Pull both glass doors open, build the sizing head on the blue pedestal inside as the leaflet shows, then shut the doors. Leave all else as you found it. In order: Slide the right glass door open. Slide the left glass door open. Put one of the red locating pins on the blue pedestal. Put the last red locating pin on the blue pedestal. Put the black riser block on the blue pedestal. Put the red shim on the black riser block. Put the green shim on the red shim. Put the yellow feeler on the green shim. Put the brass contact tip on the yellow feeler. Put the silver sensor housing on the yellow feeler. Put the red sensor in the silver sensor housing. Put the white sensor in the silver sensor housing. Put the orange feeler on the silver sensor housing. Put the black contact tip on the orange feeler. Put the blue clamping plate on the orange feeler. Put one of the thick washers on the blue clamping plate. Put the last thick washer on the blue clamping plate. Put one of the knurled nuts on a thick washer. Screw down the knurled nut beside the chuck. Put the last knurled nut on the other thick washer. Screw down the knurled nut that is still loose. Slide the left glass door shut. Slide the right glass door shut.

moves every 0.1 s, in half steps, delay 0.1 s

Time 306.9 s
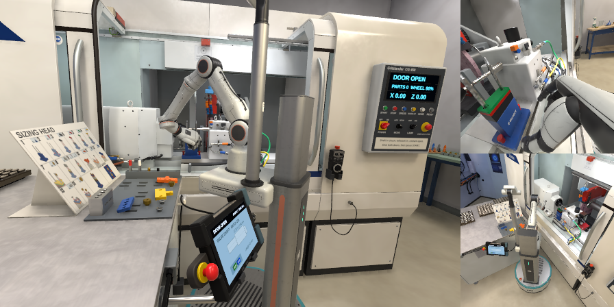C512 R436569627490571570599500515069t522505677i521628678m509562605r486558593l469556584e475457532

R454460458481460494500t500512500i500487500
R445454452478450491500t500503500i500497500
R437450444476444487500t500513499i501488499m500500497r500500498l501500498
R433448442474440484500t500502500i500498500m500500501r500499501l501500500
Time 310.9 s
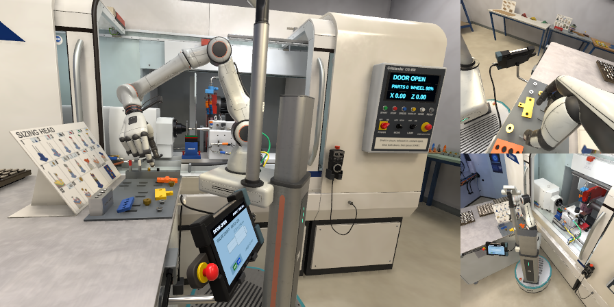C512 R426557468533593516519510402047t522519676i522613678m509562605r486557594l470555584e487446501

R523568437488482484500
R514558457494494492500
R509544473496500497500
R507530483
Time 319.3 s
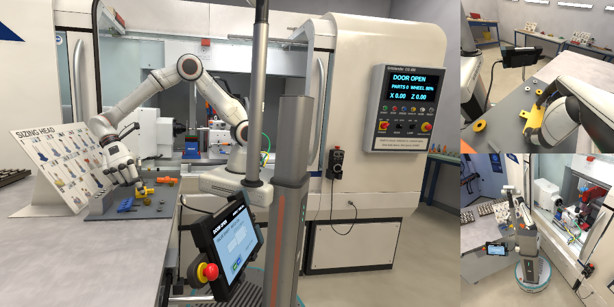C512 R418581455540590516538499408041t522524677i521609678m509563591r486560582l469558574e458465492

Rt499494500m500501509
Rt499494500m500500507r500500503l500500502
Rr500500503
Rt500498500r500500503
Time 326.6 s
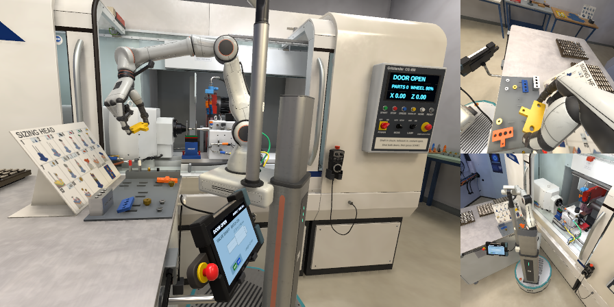C512 R407525479533593518469529409057t521513677i521619678m509564589r486561579l469559572e494444503

R488408571519566502500
R493414571516566501500
R499424570514564502500
R502430571513566503500
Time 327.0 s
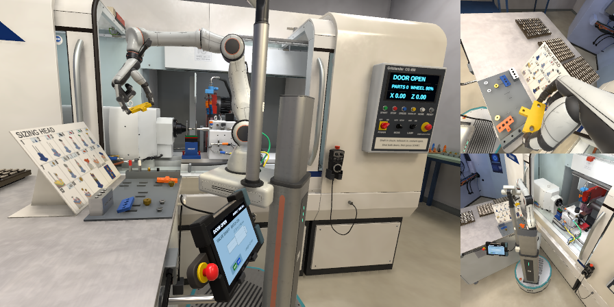C512 R403503496540591510426539445057t521513677i521619678m509564589r486561579l469559572e502442505

R503436570511568504500
R506440571510568502500
R506448571509566500500
R504454572507566501500
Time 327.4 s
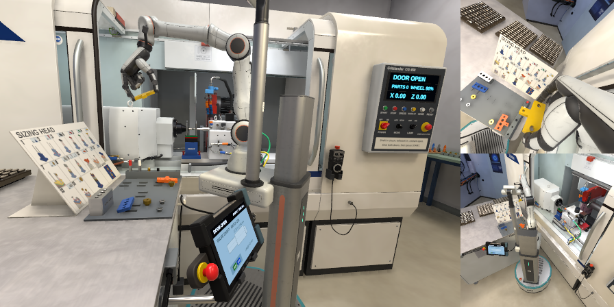C512 R404489510540591494409539491057t521513677i521619678m509564589r486561579l469559572e508441506

R505462573507566501500
R508466574507566501500
R508472574505568502500
R508478574504566504500
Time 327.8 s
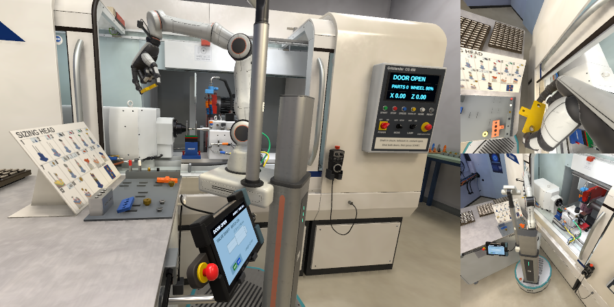C512 R405481525532592479416538539057t521513677i521619678m509564589r486561579l469559572e510441506

R511484575504566504500
R511490577506566504500
R513494581506568504500
R514500582506568504500
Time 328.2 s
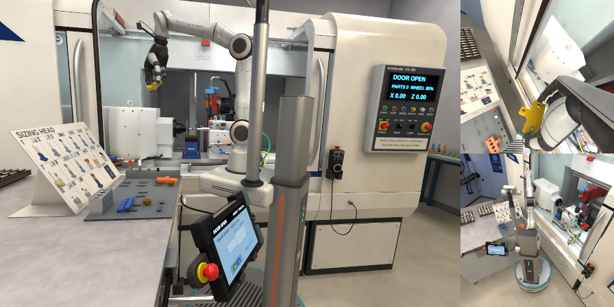C512 R405478541514594469445534576057t521513677i521619678m509564589r486561579l469559572e512441506

R518506585506568504500
R518512585508568503500
R519518589508568503500
R520522590508566503500t500519499
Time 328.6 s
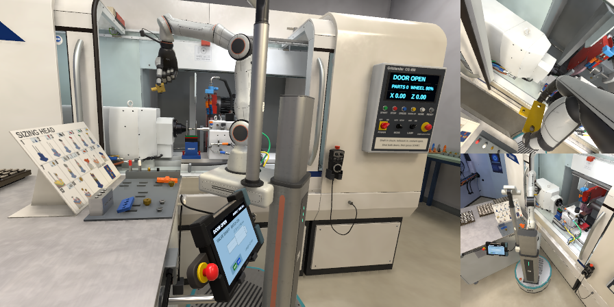C512 R408479559494595470490529595057t521513677i521619678m509564589r486561579l469559572e511441507

R525528590510566502500
R529534590512566501500
R534542590514566502500
R538548590516568501500
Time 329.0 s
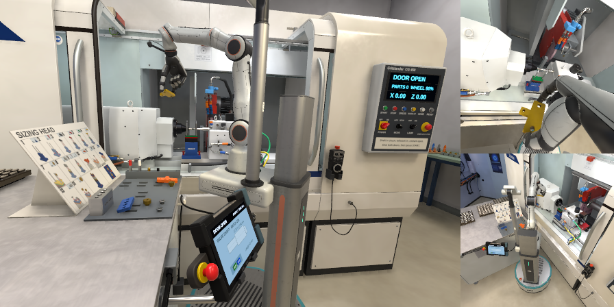C512 R413486579478596484537523590057t521513677i521619678m509564589r486561579l469559572e508441510

R543554590518566500500
R548562592519566497500
R554568591521566496500
R559572591521566494500
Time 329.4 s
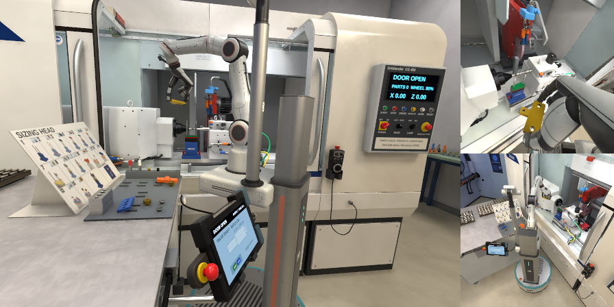C512 R420496598474597505571516568057t521513677i521619678m509564589r486561579l469559572e504442514

R556572590521564492500
R551572593520560490500
R536564596513546491500
R520554595509532491500
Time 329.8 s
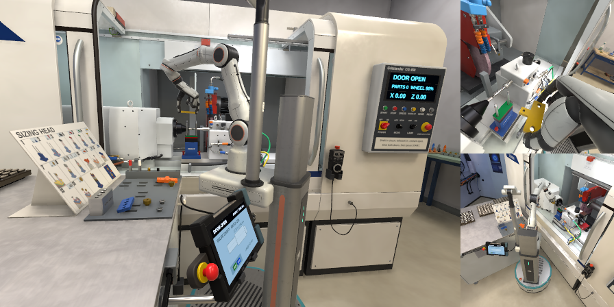C512 R433511619486595529596505529057t520513677i521619678m509564589r486561579l469559572e494446523

R509540585506518495500
R500528567504506498500
R498514550
R496510533
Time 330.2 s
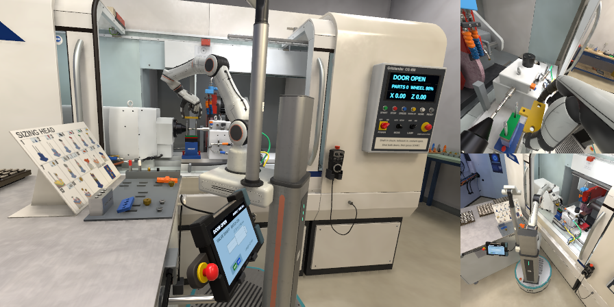C512 R436520638495594534599501513057t520513677i521619678m509564589r486561579l469559572e483455537

R498504514
hold
hold
hold
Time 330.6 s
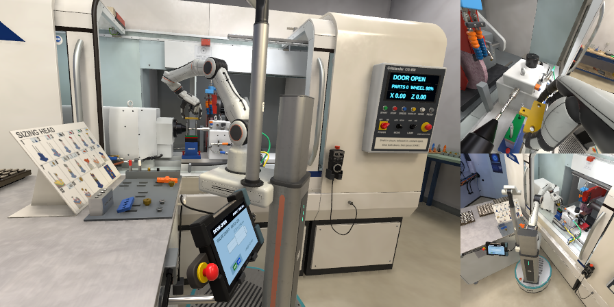C512 R435521643495594535599500513057t520513677i521619678m509564589r486561579l469559572e481457540

hold
hold
hold
hold
R501496497
hold
hold
Rt502519499
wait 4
